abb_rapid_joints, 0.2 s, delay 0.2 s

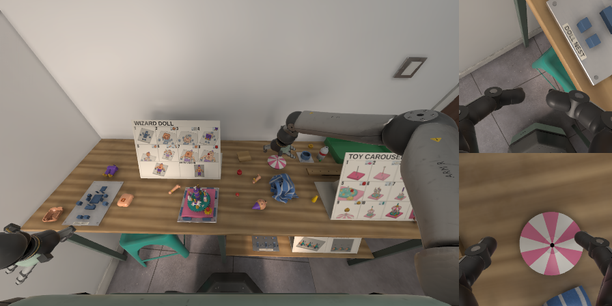R joints 95 31 -119 76 -49 -12 -125, 723 -251 75, 44 -7 -89, -15 -99 0, 87, tips 0 -53 145, 23 97 134, 0 51 147, -23 98 133. L joints 103 123 -119 127 -61 -39 -129, 275 598 72, 26 36 -89, 82 -58 1, 20, tips 0 20 129, 23 -103 129, 0 -18 130, -23 -103 129. Torso joints 749. Base. Head 0 46. Camera 135 2 676, 69 0 -72, 0 -100 0
T_ROB_R: MoveAbsJ [94.5,30.9,-119.4,76.4,-49.2,-12.3,-125.1], vmax, fine, tool0;
T_ROB_R: g_MoveTo 86.9;
T_ROB_R: Set_thumb [0.0,-53.2,145.0];
T_ROB_R: Set_index [23.0,97.4,133.7];
T_ROB_R: Set_middle [0.0,51.4,146.6];
T_ROB_R: Set_ring [-23.0,98.2,133.0];
T_ROB_L: MoveAbsJ [102.8,122.7,-119.4,127.0,-61.5,-38.5,-129.1], vmax, fine, tool0;
T_ROB_L: g_MoveTo 20.2;
T_ROB_L: Set_thumb [0.0,19.9,128.7];
T_ROB_L: Set_index [23.0,-102.5,129.1];
T_ROB_L: Set_middle [0.0,-18.0,130.5];
T_ROB_L: Set_ring [-23.0,-102.7,128.7];
Set_torso [748.7];
Set_base [0.0,0.0,0.0];
Set_head [0.0,45.9];

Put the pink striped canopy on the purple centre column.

T_ROB_R: MoveAbsJ [92.7,33.5,-120.0,78.4,-47.9,-14.8,-123.5], vmax, fine, tool0;
T_ROB_R: g_MoveTo 87.5;
T_ROB_R: Set_thumb [0.0,-53.3,144.9];
T_ROB_R: Set_index [23.0,101.8,129.3];
T_ROB_R: Set_middle [0.0,51.5,146.5];
T_ROB_R: Set_ring [-23.0,101.9,129.4];
T_ROB_L: MoveAbsJ [102.8,122.5,-119.5,126.9,-61.4,-38.5,-129.1], vmax, fine, tool0;
T_ROB_L: g_MoveTo 20.6;
T_ROB_L: Set_thumb [0.0,20.6,128.8];
T_ROB_L: Set_index [23.0,-102.1,129.7];
T_ROB_L: Set_middle [0.0,-18.3,130.4];
T_ROB_L: Set_ring [-23.0,-102.8,128.6];
